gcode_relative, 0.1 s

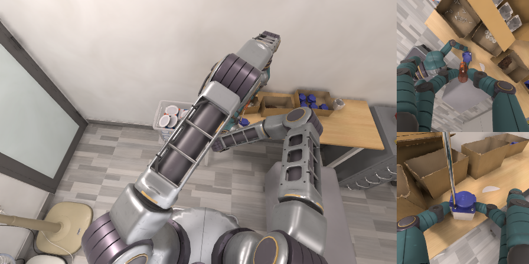R 803 -198 35, 72 -48 -50, -54 -84 2, 57, tips 0 -45 223, 37 134 229, 0 40 225, -37 125 232. L 806 -175 293, 0 3 -100, 73 -69 -3, 18, tips 0 25 231, 37 -124 233, 0 -21 233, -37 -124 232. Camera 45 6 1167, 51 6 -86, 12 -99 0

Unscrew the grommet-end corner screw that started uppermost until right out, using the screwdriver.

T1 G91 G1 X0.0 Y0.0 Z0.0 A0.0 B0.0 C0.0 S42.1
T2 G91 G1 X0.0 Y0.0 Z0.0 A0.0 B0.0 C0.0 S4.0
